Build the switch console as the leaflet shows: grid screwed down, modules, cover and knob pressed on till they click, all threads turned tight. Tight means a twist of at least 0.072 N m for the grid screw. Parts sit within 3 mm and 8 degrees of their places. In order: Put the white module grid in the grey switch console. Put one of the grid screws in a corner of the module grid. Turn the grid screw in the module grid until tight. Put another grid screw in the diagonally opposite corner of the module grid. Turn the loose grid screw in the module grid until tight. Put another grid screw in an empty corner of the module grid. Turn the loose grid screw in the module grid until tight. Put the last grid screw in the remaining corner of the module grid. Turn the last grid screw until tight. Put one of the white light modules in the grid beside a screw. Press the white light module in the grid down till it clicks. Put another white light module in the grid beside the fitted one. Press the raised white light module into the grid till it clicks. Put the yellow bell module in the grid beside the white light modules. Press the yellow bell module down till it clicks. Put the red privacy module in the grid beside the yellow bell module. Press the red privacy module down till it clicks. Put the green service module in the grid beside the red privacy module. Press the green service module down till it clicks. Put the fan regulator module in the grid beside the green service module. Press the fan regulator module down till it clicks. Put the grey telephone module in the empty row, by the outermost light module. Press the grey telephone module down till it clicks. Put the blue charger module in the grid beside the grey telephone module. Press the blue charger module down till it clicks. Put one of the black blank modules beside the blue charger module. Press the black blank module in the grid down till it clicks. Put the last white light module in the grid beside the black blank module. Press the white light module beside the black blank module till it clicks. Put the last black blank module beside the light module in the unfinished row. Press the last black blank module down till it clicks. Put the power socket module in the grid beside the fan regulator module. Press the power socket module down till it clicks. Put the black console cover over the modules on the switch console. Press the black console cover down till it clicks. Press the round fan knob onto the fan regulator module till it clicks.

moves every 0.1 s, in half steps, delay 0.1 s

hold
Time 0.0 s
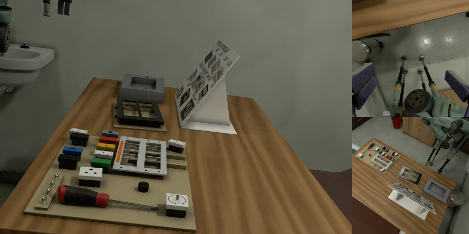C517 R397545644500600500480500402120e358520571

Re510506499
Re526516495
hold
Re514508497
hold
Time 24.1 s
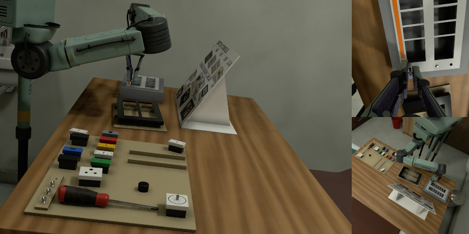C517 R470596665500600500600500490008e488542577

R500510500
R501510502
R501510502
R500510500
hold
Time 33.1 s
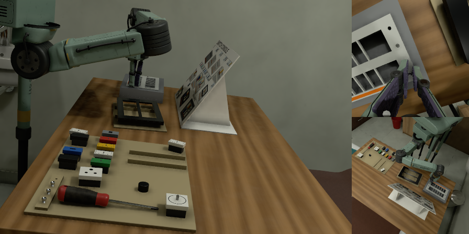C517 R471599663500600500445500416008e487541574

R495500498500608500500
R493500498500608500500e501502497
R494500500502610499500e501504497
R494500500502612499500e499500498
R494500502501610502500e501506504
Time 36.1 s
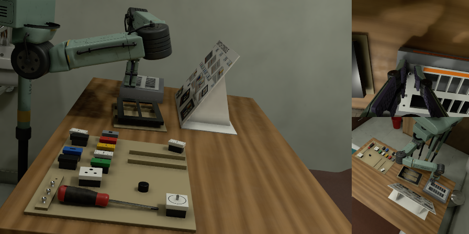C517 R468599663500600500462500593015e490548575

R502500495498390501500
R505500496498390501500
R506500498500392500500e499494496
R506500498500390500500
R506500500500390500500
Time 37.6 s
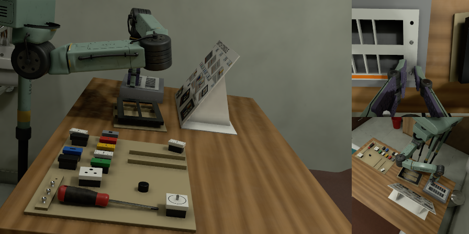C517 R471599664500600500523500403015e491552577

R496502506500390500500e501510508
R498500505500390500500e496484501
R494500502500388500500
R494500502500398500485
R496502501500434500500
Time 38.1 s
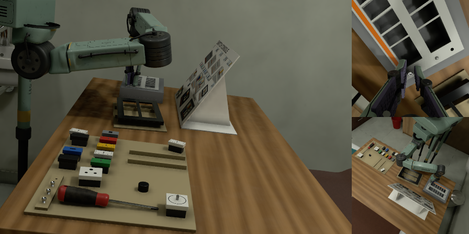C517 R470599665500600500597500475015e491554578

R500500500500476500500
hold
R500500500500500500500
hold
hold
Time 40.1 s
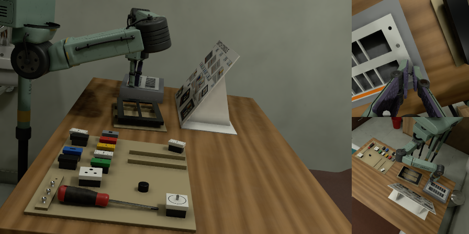C517 R471599663500600500446500416007e488541574

R495500498502612499500e501502496
R493500498502610499500
R494500500501608502500e504510499
R494500500501610502500e503508501
R494500502500610500500
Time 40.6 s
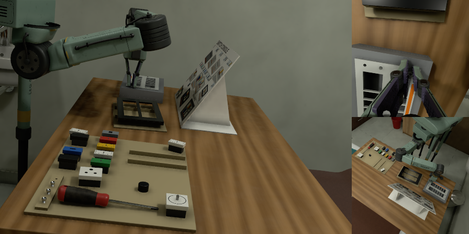C517 R469599662500600499400500501007e488541574

R493500504502608499500e501500502
R495500504502612499500e501504504
R496500506503612501500e504510505
R496500506500608500500e502506506
R498500507500610500500
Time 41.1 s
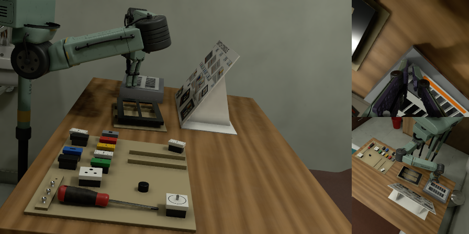C517 R468599662500600500446500584007e488541575

R498500507500610500500e500502506
R500500506502612499500e501502504
R502500506502612499500e503508503
R502500506500602500500e502506506
R501500504500566500500
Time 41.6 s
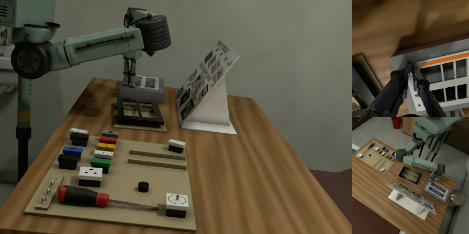C517 R468599664500600500541500591007e488541576

hold
hold
R500500500500500500500
R500500500500500500510
R500500500500500500508
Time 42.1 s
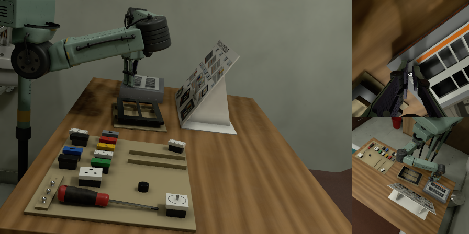C517 R468599664500600500558500581008e487541576

hold
hold
R500500500500492500500
R499500498500456500500
R499498496500416500500
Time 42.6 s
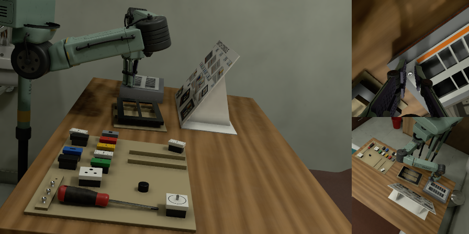C517 R468599664500600500547500588016e488542576

R498498494500394500500e512536498
R500500494500390500500
R500502494500392500500
R502500495500390500500
R502500495498388501500
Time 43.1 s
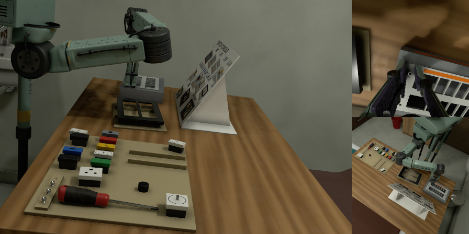C517 R468599663500600500453500588016e490550576

R505500496498390501500
R505500496500392500500e501502496
R506500498500390500500
R506500498499390498500
R506502500500392500500e499496496
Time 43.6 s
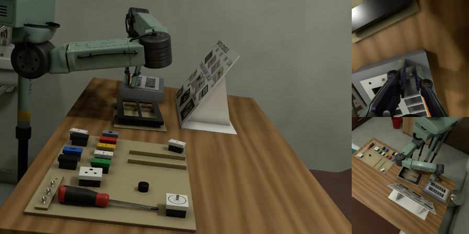C517 R469599662500600500400500508016e491553576

R506500500500392500500
R504498501500392500500
R504500505500390500500e501500502
R506500504500390500500e497486503
R504500505499390498500
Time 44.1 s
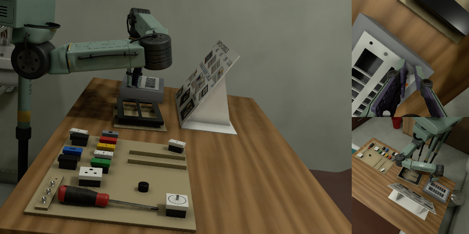C517 R471599663500600500438500422016e491552576

R502502506500388500500e501508508
R500500506500388500500e499494503
R500498506500390500500
R499500504500390500500
R498502505500390500500e499500509
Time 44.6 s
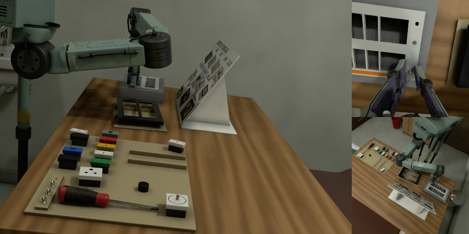C517 R471599664500600500533500405016e491554577

R498500505499390498500e497484503
R496498506499390498500
R495502504500390500500
R496504501500398500485
R498502501500434500500
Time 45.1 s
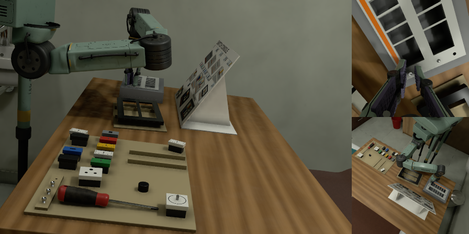C517 R470599665500600500597500475015e491555579

R498500501500474500500
hold
hold
hold
hold
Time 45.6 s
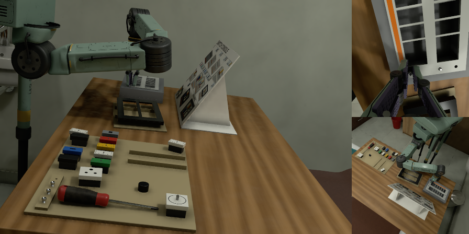C517 R470599665500600500599500486008e491556579

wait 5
R498498501
hold
hold
R500498500500544500500
R504498499500588500500
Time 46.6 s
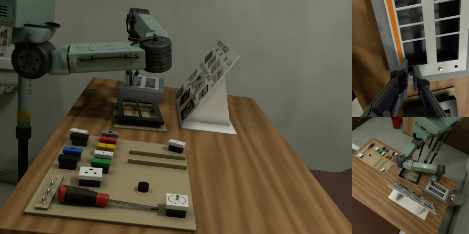C517 R470599665500600500597500475008e491555579

R503498497500610500500
R503498497501612502500
R502498495501608502500
R501498496500612500500
R499498496500610500500
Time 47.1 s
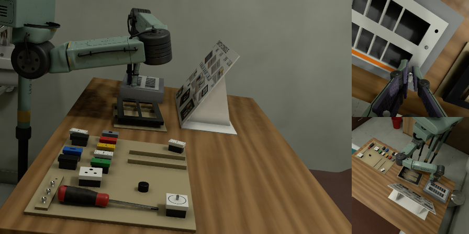C517 R471599664501600500522500402008e490548576

R498498494500610500500
R496498495501610502500
R496498495502610499500
R494498496502610499500
R495498498500608500500e499496496
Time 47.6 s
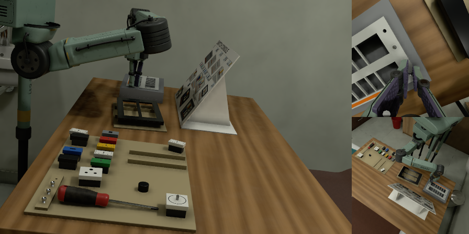C517 R471599662501600500438500422008e487540574

R493498498501610502500
R493498498503608501500e503510497
R492498501502610499500e502504499
R492498503501608502500e498496501
R492498503501608502500e501502502
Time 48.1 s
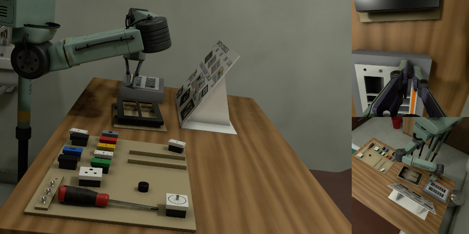C517 R469599662500600499400500510008e487540574

R493498504502610499500e499496503
R493498504502608499500e502506506
R494498506502610499500e500502506
R496498508501610502500e498494505
R496498508501608502500e500500506
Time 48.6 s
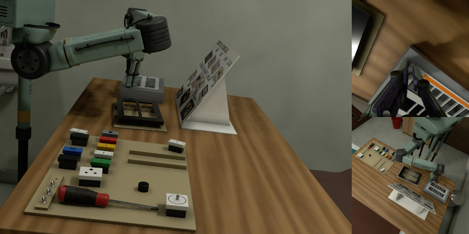C517 R468599663500600500455500589008e487540575

R498498507502610499500e499496503
R498500507502610499500e502508506
R500500506500610500500e500502506
R502500506500602500500
R501500504500566500500
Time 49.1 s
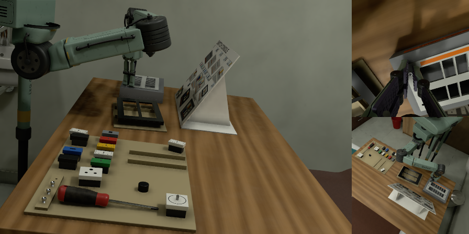C517 R468599664500600500549500587008e487539576

R501498502500526500500
hold
hold
R498498501500500500510
R498498501500500500507
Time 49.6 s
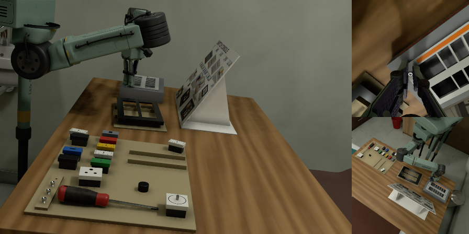C517 R468599665500600500558500581010e486538576

R500500500
hold
R500500500500492500500
R499498498500454500500
R498498494500414500500e512532498
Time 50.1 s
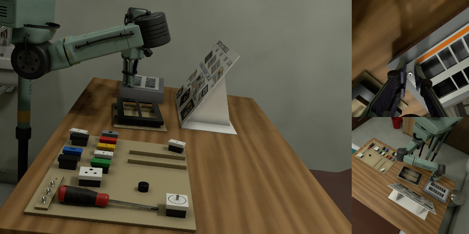C517 R468599664500600500547500588015e487539576

R500500494500396500500
R500500494500390500500
R501500496500390500500
R502500495500390500500
R502500495500390500500e509536501
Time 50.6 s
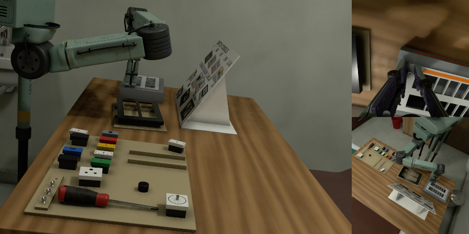C517 R468599663500600500454500589015e490548576

R504500494500388500500
R505500496500390500500
R506500498499390498500e500500500
R504500501499390498500e499494498
R506500500500390500500
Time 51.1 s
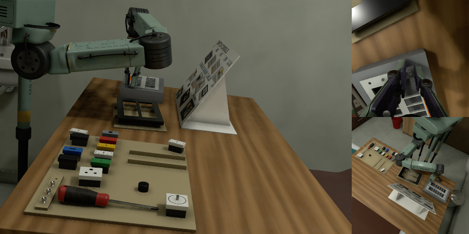C517 R469599662500600500400500510015e491552576

R506500500500388500500e499494496
R507500502500390500500
R505498502499390498500
R504502505498390501500e501500502
R504502505498392501500e497486503
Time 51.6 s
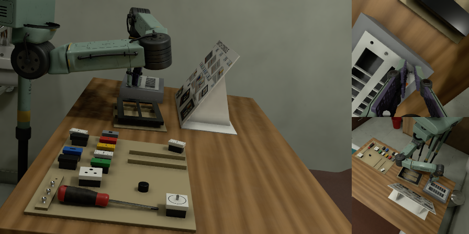C517 R471599663500600500439500421015e491553576

R502498506500390500500
R500500506500388500500
R500500506500390500500e499496504
R498500507500390500500e498488505
R498498505499392498500
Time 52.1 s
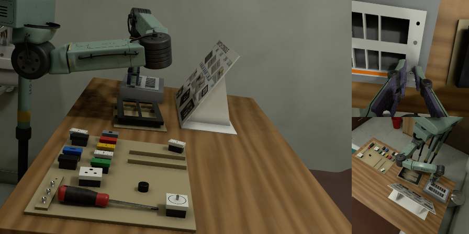C517 R471599664500600500533500406015e491552577

R498502505500392500500e501512510
R497502503500390500500e498492501
R494500502500390500500
R494500502500396500485
R496502501500434500500
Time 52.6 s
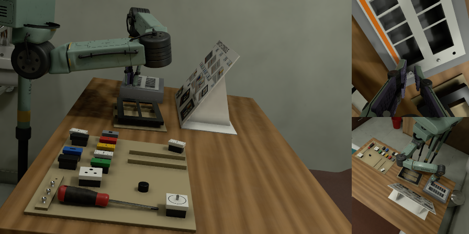C517 R469599665500600500597500474014e491554579

R500502500500474500500
R498500501
R498500501500500500500
hold
hold
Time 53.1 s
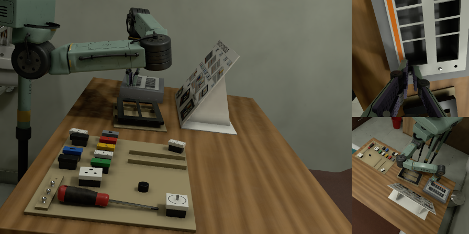C517 R470599665500600500599500486008e491554579

hold
hold
hold
R500500500500544500500
R504500499500590500500
R504500499500608500500
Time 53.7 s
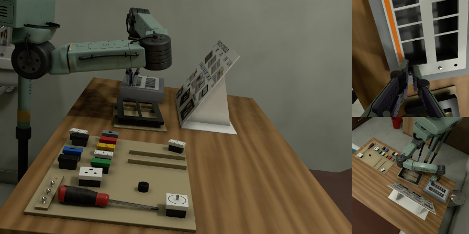C517 R470599665500600500594500467007e491552578

R503500497500612500500
R502500495502610499500
R501500496502612499500
R501500496501610502500
R498500494501610502500
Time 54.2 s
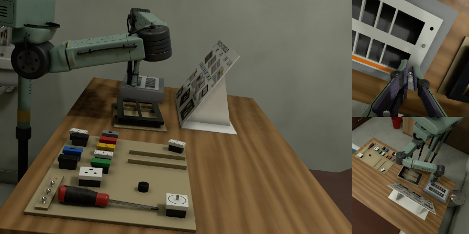C517 R471599664501600500523500403008e489545575

R496500495500612500500
R496500495500612500500e494480494
R494500496500610500500e498494494
R495500498502608499500
R493500498502610499500e501502497
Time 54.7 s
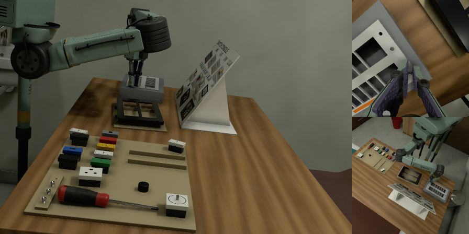C517 R471599662500600499430500428008e487540574

R493500498500610500500
R492500501501610502500e503508501
R492500501503612501500e503508501
R492500503503610501500e498496501
R493500504501610502500e501500502
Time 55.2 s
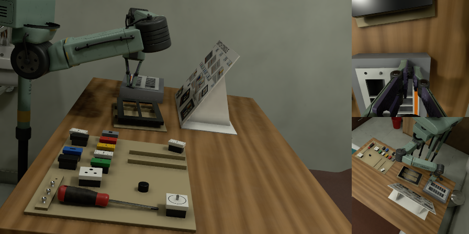C517 R469599662500600500402500520008e487540573

R493500504500610500500e499500504
R494500506500612500500e502506506
R496500506502610499500e501504504
R496500508502608499500e500500506
R498500507502610499500e502506506
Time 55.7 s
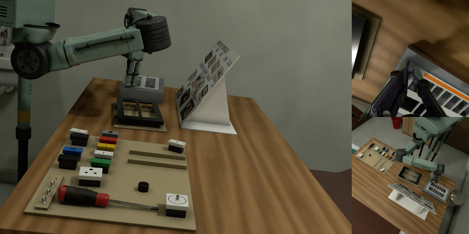C517 R468599663500600500463500593008e487540575

R498500507501610502500
R500500506501608502500e499500504
R503500508500606500500e502506506
R503500503500568500500e503508503
R501500502502526499500
